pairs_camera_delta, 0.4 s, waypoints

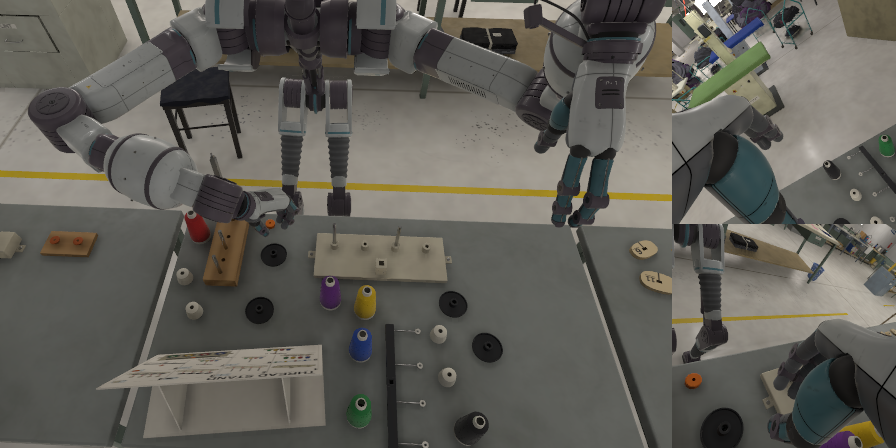R -161 4 1106, 0 57 82, 80 -49 34, 29, tips 21 33 153, 33 83 154, 9 83 154. L 327 -69 641, -1 58 82, 5 -81 58, 119, tips 21 14 152, 30 -130 154, 6 -130 154. Base. Camera 1850, 0 -58 -81

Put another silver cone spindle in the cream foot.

R: position x=-154 y=+55 z=-40 rotation rx=-0.1 ry=+4.6 rz=+6.6 thumb thumb_x=+0 thumb_y=+0 thumb_z=+0 index index_x=+0 index_y=+0 index_z=+0 middle middle_x=+0 middle_y=+0 middle_z=+0 | L: position x=+0 y=+1 z=+0 rotation rx=+0.1 ry=+0.0 rz=+0.0
